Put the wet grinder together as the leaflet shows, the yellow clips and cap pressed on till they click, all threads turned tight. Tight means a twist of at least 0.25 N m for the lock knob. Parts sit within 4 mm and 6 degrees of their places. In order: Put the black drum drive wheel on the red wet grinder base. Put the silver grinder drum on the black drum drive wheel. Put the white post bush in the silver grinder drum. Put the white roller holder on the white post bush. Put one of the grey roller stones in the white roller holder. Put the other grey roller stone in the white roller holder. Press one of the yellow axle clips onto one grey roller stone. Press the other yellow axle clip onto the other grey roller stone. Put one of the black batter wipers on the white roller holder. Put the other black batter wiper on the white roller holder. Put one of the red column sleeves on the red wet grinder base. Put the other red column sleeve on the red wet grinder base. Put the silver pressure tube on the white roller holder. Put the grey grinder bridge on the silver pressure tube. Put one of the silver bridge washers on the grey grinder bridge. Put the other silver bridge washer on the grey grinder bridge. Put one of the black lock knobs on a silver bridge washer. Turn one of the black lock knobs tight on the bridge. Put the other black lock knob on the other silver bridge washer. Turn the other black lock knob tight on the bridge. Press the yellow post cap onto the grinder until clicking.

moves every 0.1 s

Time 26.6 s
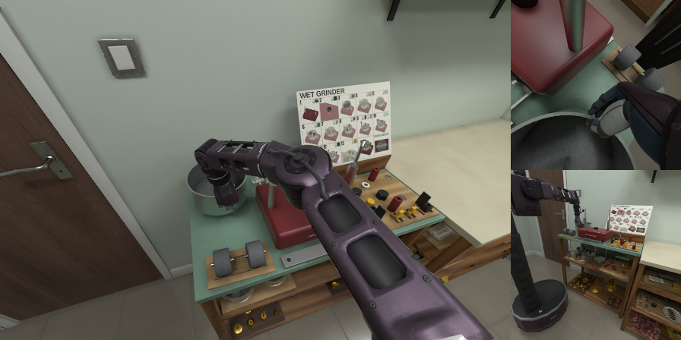C541 R481623358492581558538556427006t512530603i518546605m503552606r489551602l476546592e521557308 E498540

Rt502511496m501490495
Rt502513495i499488495m500489495r500497499
hold
Rt502514494i499487494
R498496500t503516493m501489495r501497499
R498492500
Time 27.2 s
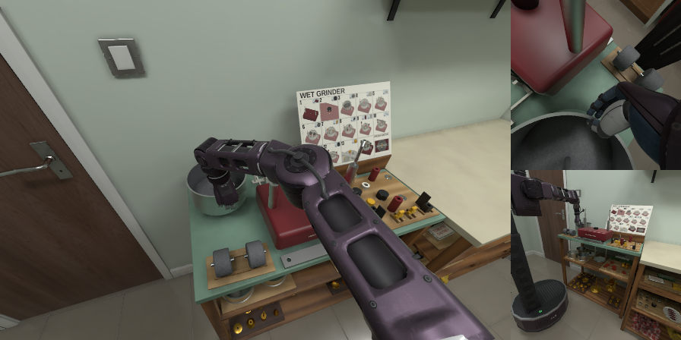C541 R481622358492581558539556426004t512531602i519544604m503552605r489550602l477546592e521557308 E498540

R499485499t503517493m501488495
R499478498t503518492i497487494e503482500
R500471496t505520491m500488494r500497499e503474499
R500466494t506523489i496487494m501487494l500497500e504469497
R501464491t504515493i496492497m500494499e506466496
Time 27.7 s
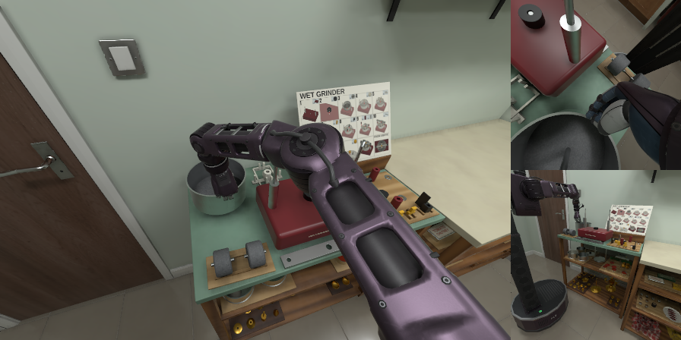C541 R480610357492581559538557427000t512541599i519539602m504543602r490547601l476544592e522547308 E498540

R502461486500501500500t503513493i497492496m500497500l501499500e508462494
R504461479500502500500t501493505i499503502m499501503r500498501e513461492
R504474481t503494505i502502502m500499502
Rt504496504m500497501r500498501
Rt503499502m501498500r500496501
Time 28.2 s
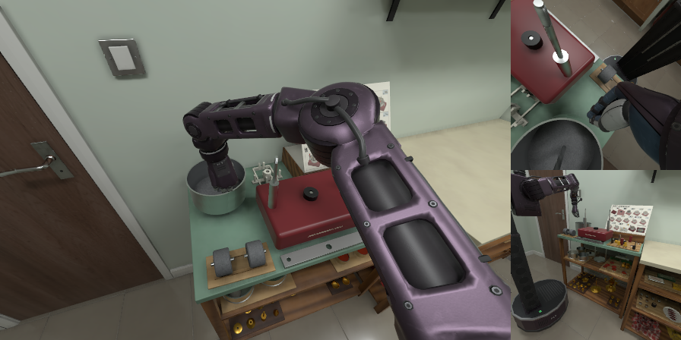C541 R482597350492580559537557427000t510538603i518542605m503544606r490545602l477544592e526533306 E498540

Rt504509497i499493497m501496498
Rt503500500i500497499m501498499r500498500
Rt503500500i500497499
R500499500t502498500i501499500m500498499r500501500l499500500
R500500504500498500500t502493501i500505501m499504500r499506501l499506501
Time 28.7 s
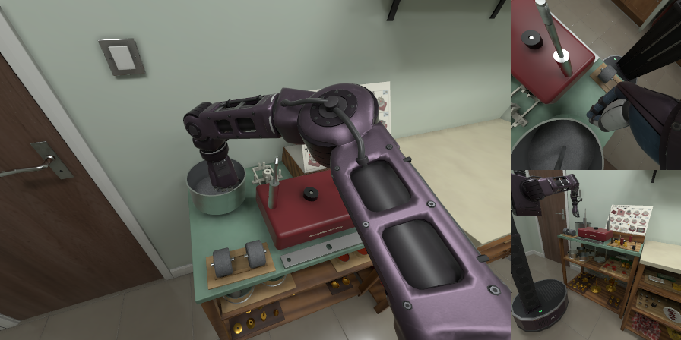C541 R482597351492581559537557427000t511538603i518542606m504544606r490543602l477544592e526533305 E498540

R500504510500496499500t501484501i501513501m499514501r499512501l499513501
R501514518500493498500t501480501i501517501m500516500r500515500l500515500e490514502
R502524522500491498500i500515499l500509500
R501528521500490498500r501508499l501507499
R501526516500492498500t501498501i499503499
